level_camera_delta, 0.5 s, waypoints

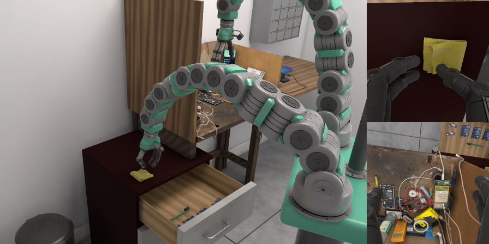R 197 451 1558, 0 100 0, -58 0 -81, 126, tips 0 -75 146, 12 74 147, -12 74 147. L -123 864 1327, -10 99 4, -77 -5 -64, 23, tips 0 20 146, 12 -19 146, -12 -19 147. Camera 1537, 2 44 90, 100 -4 0

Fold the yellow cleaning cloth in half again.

L502484502499500500501t500500500i500499500m500499500
